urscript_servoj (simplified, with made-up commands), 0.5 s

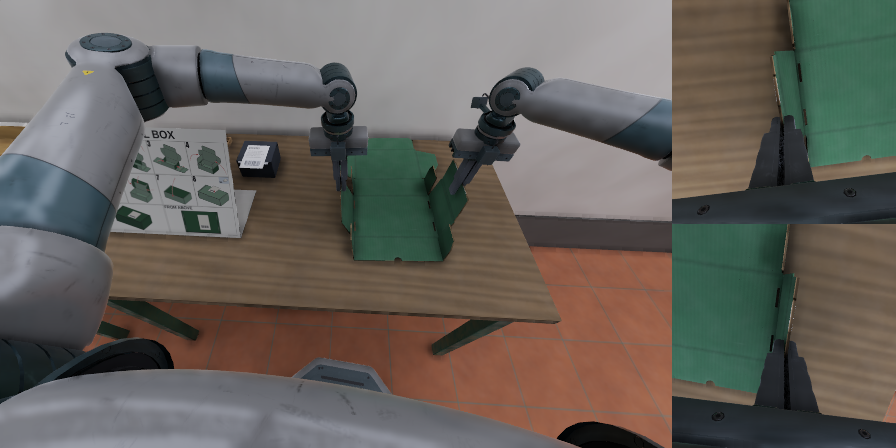R joints 89 41 -95 93 91 -82 46, 645 -232 139, -1 5 -100, 12 -99 -5, 2. L joints 93 25 -101 98 92 -77 78, 609 74 139, 0 -6 -100, 12 -99 6, 2. Torso joints 706. Base. Head 9 54. Camera 125 11 641, 57 9 -81, 16 -99 0
right: servoj([1.5566, 0.7069, -1.6638, 1.6291, 1.5931, -1.4332, 0.8016])
right: rq_move(251)
left: servoj([1.6199, 0.4427, -1.7574, 1.7018, 1.6069, -1.3453, 1.3692])
left: rq_move(250)
set_torso([0.706])
set_base([0.000, 0.000, 0.0000])
set_head([0.1581, 0.9488])

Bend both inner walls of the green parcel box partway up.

right: servoj([1.5629, 0.6813, -1.6662, 1.6346, 1.5840, -1.4465, 0.8335])
right: rq_move(191)
left: servoj([1.6255, 0.4047, -1.7576, 1.6789, 1.6127, -1.3653, 1.3845])
left: rq_move(192)
set_head([0.1570, 0.9490])
